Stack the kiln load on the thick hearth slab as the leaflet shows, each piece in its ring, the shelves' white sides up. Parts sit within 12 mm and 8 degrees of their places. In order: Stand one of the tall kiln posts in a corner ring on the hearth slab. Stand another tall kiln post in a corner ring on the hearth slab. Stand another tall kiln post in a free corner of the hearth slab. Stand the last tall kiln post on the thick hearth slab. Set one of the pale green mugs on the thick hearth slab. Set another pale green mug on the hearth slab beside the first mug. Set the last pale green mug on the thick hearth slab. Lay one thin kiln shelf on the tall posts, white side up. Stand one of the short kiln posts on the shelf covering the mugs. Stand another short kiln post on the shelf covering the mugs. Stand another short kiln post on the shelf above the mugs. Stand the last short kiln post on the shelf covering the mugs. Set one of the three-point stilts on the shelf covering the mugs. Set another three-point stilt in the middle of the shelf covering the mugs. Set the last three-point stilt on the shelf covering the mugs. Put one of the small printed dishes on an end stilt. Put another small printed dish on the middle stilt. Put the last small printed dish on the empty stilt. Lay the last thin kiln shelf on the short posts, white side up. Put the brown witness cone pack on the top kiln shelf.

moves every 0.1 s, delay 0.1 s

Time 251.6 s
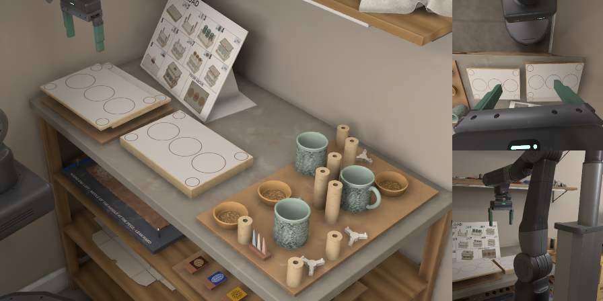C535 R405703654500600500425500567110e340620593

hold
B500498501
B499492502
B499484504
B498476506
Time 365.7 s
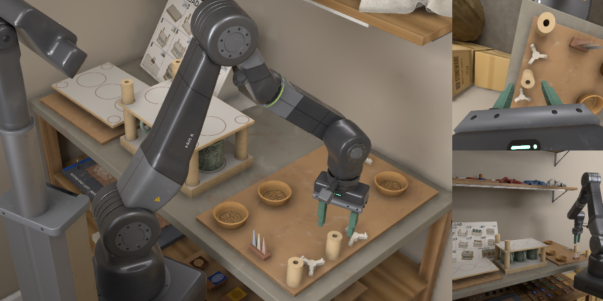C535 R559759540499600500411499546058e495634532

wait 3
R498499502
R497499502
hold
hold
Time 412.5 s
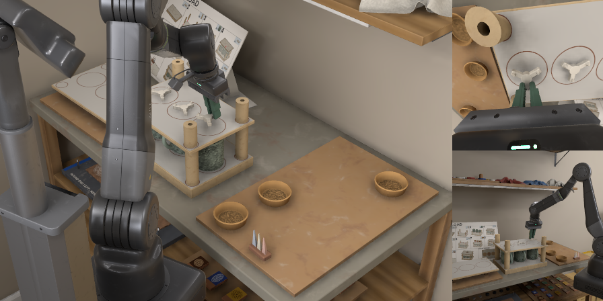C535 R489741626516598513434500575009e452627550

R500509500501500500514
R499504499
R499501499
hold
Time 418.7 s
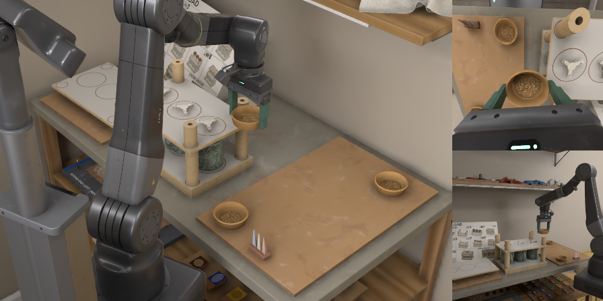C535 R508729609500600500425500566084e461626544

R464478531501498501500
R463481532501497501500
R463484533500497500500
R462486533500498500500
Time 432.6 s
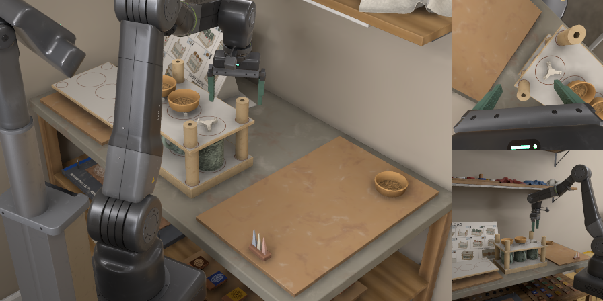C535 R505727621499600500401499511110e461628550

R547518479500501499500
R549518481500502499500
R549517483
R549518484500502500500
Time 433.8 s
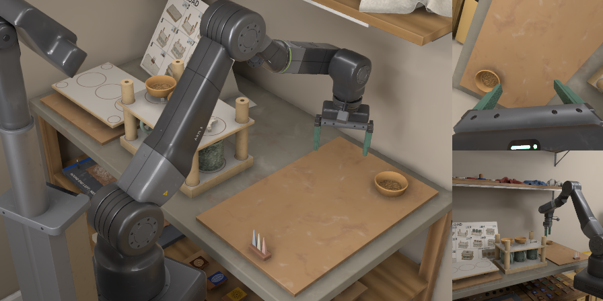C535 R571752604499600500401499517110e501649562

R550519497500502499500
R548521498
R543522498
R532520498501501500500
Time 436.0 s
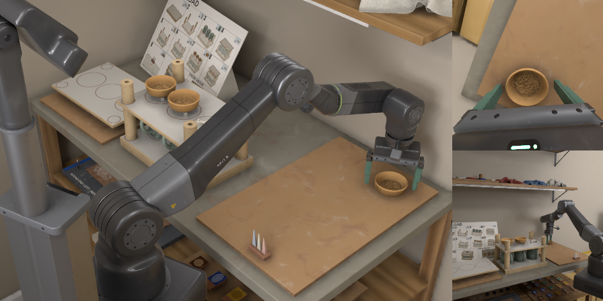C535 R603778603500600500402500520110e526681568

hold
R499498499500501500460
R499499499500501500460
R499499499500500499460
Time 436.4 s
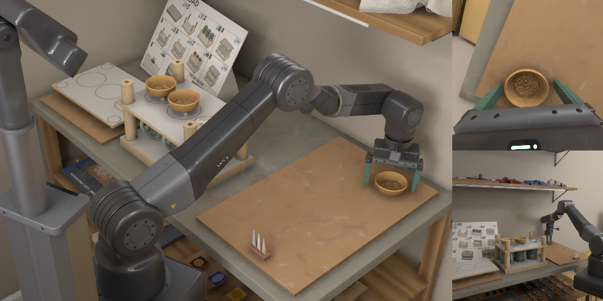C535 R603778603500600500402500521110e526681568

R499499500
R499498500500500500460
R499499500500500500490
R498497499500500500490
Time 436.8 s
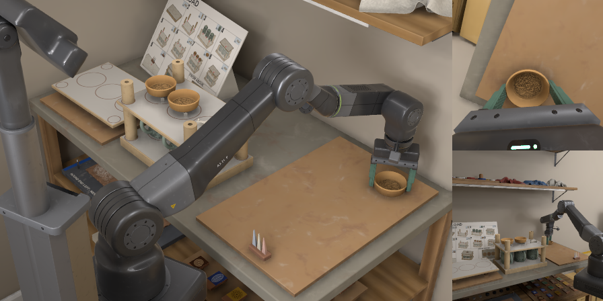C535 R603778603500600500402500521084e526681568

R495490499500500500490
R489481499
R476475497500499500500
R463473495
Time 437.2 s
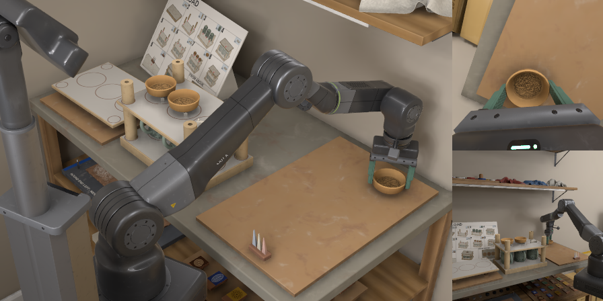C535 R601775603500600500402500521084e524677567

R455473494500498500500
R452475494
R452476494
R452476495499498500500
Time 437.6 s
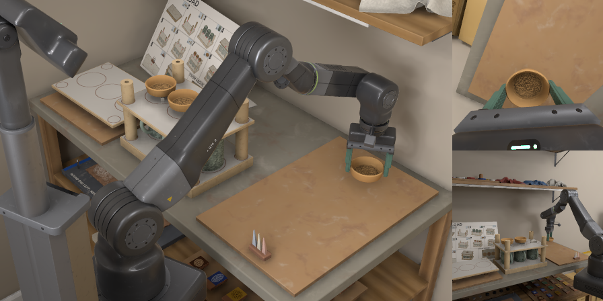C535 R583764600500600500402500519084e511659564

R451477496
R451477497500498501500
R452476498
R452476500500498500500
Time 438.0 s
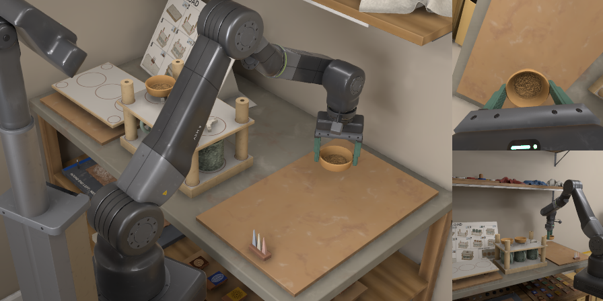C535 R562754599500600500401500516084e496644559

R451477503500498500500
R452476506500498501500
R453476508500498501500
R453477510
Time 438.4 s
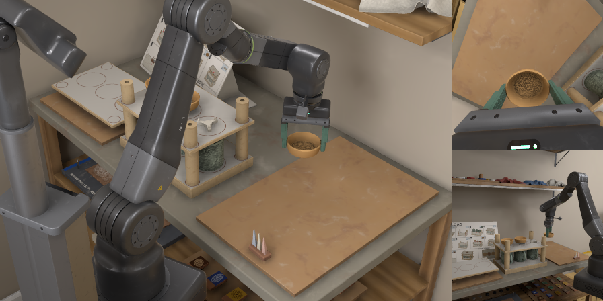C535 R542744600500600500401500514084e480634553

R453477512500498500500
R454476515
R455476517500498501500
R455478518500498501500
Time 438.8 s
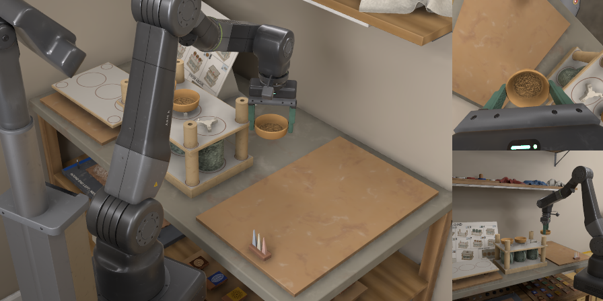C535 R522734605501600500401501511084e467628547

R456480520
R455481521500499500500
R454487521500498501500
R456494521501498501500
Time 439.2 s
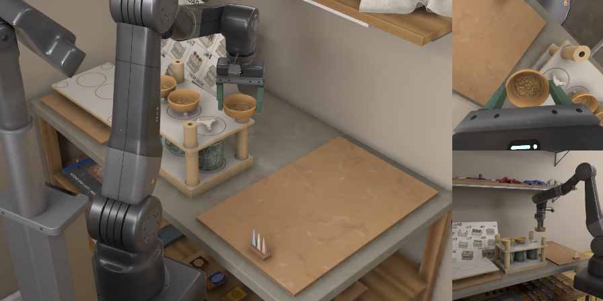C535 R502725614501600499400501509084e458625544

R463508517
R472519513500499500500
R484523507
R493520502
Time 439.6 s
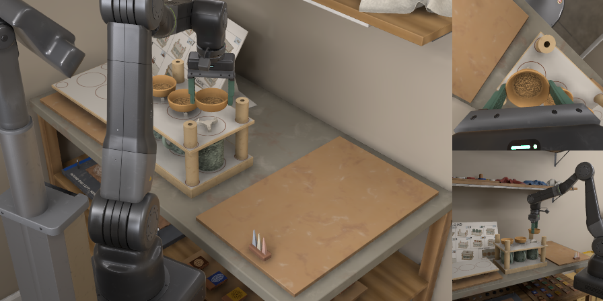C535 R486728622500600500400500507084e453626547

R498512500
hold
hold
hold
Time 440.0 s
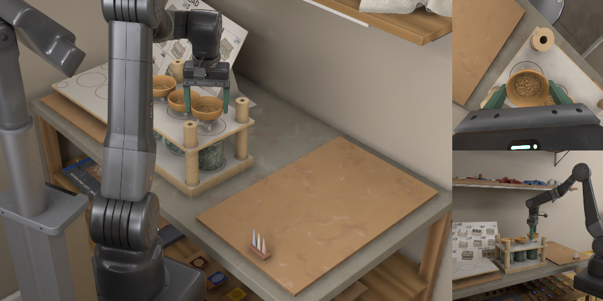C535 R484734623500600500400500506084e453627550

R500499498500499500500
R501500498
R501506498
R501512499
R501513499
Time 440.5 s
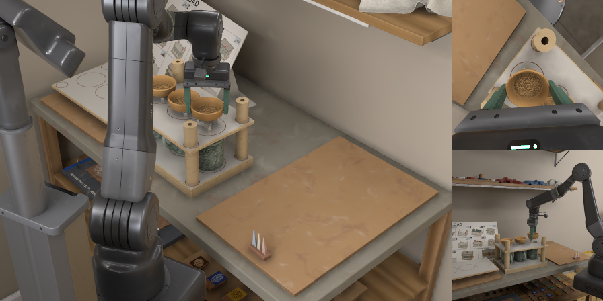C535 R484735622500600500400500506084e453627550

R501510499501500500515
R500505499
hold
hold
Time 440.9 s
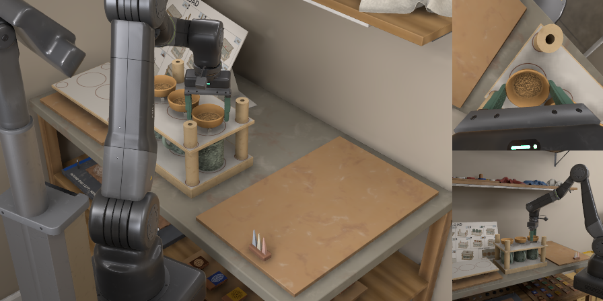C535 R485740623500600500400500506084e454628553

R500499499
hold
hold
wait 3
R501500498
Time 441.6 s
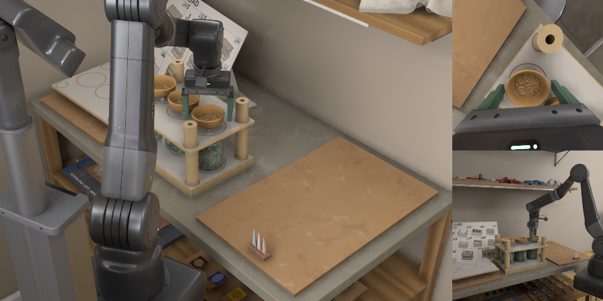C535 R485740623500600500400500506099e454628553

hold
hold
hold
R500489499
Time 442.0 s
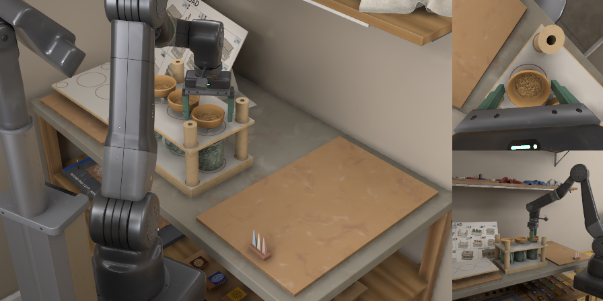C535 R485740622500600500400500506099e454628553

R498479500500500500486
R488477502503498497500
R475481506506495494500
R463482509508493491500
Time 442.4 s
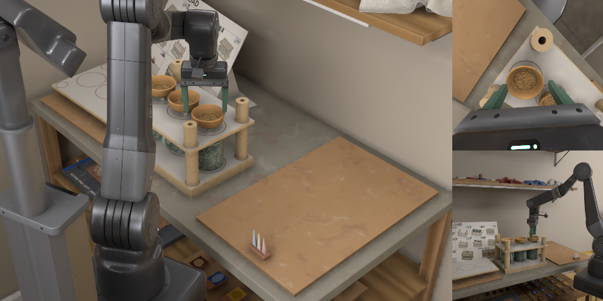C535 R481732623503600503400503503085e452626548

R456484512509493489500
R453486513509492488500
R453487513510492488500
R454487513510492487500
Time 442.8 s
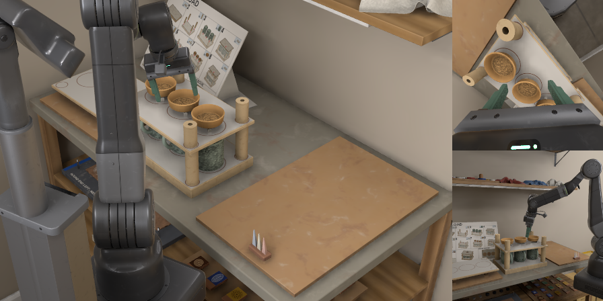C535 R462726629519597517402520493085e444624540

R454488513509492487500
R454492515509492487500
R456495516509492486500
R457499518508492485500
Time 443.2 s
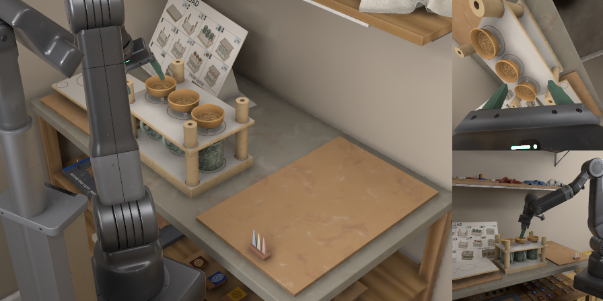C535 R442721635535587534410541487085e437623538

R458503519508493485500
R460508521508493486500
R462511522507493485500
R464515523507494484500
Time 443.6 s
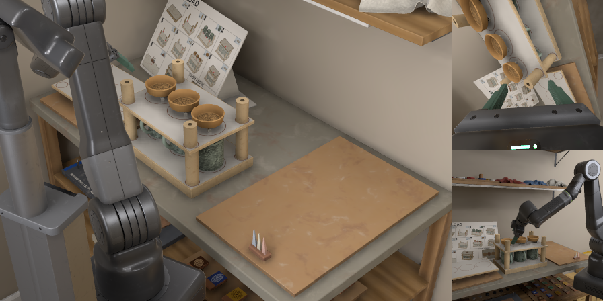C535 R423723644549573548423562484085e426627546

R466518523507494484500
R468521524507494484500
R470524524507495484500
R472527525506496484500
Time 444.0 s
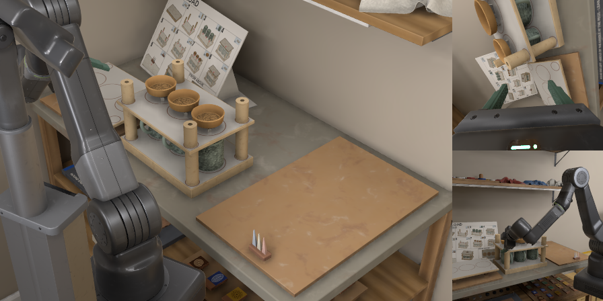C535 R408732655561554559443581485085e411638561

R474528525506496484500
R475530525506496483500
R475531526506496483500
R475531527505497483500
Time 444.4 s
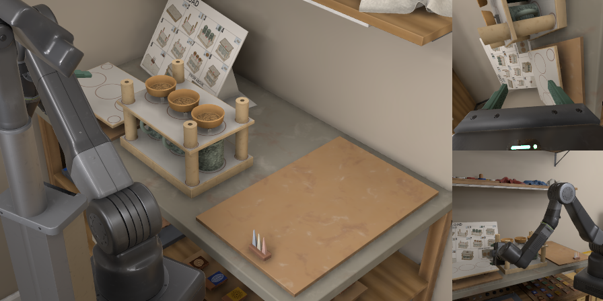C535 R396745666568532566466594490085e395657576

R475531527505498483500
R477531528505498484500
R481528527505499485500
R490520523504499489500
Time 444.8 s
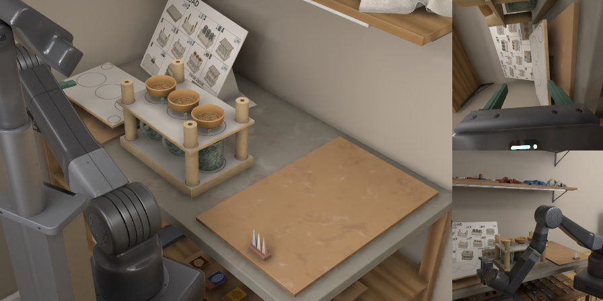C535 R385759678571509569490599497085e384684589

R497512518502499493500
R500504509501499496500
R500501502
hold
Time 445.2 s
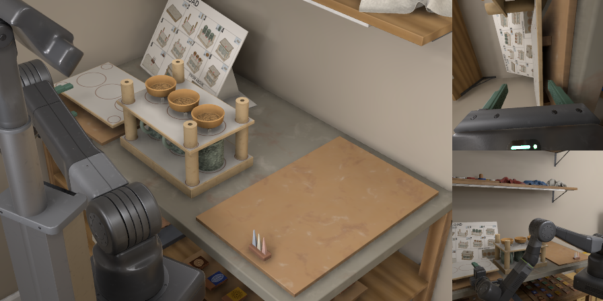C535 R383764685571500570500600500085e382699595

hold
hold
R501499499
hold
R502498499
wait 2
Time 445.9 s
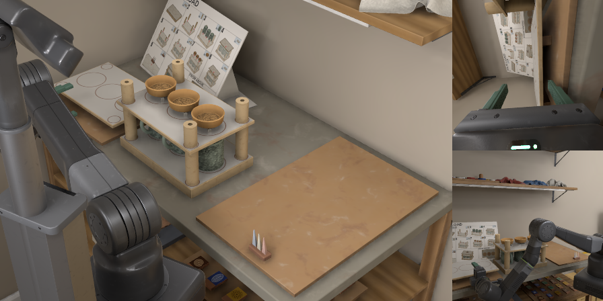C535 R383764685571500570500600500085e382699595

hold
R508500508
R517500518500501501500
R528500527
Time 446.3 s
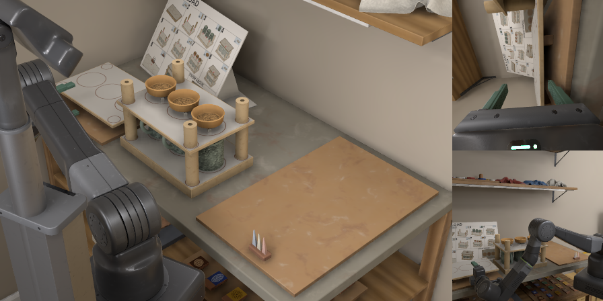C535 R386764688571500570500600500085e383699595

R532499530
R528499525
R520499517
R510499508
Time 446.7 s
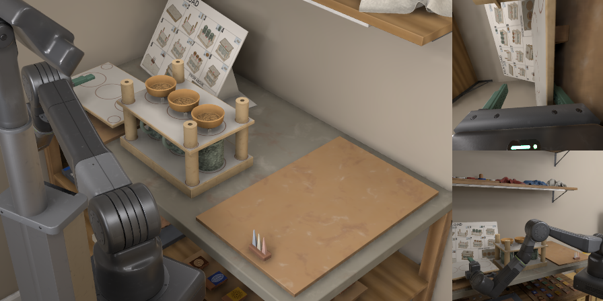C535 R397764699572501569499600500085e391702602

hold
R500498499
R500498499501500500460
R500499499501500500460
R500499498500500500460
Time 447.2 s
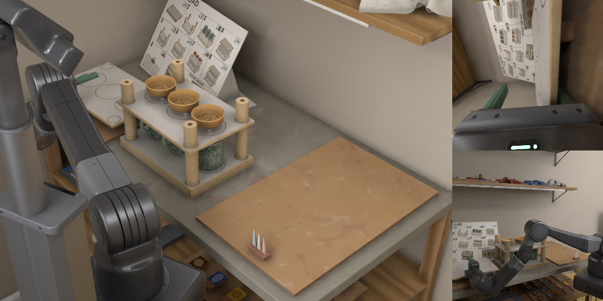C535 R399764701572500569500600500085e393703603

R500498498500500500460
R500495498501500500460
R500496498500500500460
R500495499500500500467
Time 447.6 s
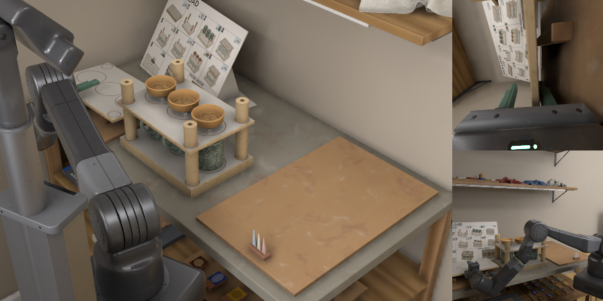C535 R399765701572501569499600500033e393703604

hold
R501493498502500499500
R500485498
R500475499
